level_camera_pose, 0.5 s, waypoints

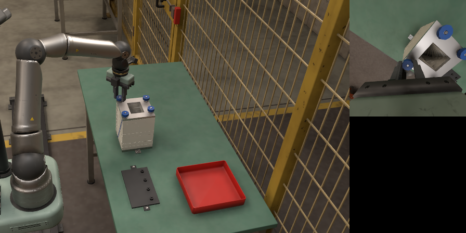R -131 1074 1499, 0 100 0, 87 0 -50, 28. Base. Camera 1281, 6 61 79, 100 -10 0
R467769625500600500587500450028 B500500500

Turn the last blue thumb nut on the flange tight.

R467769625500600500598500522039
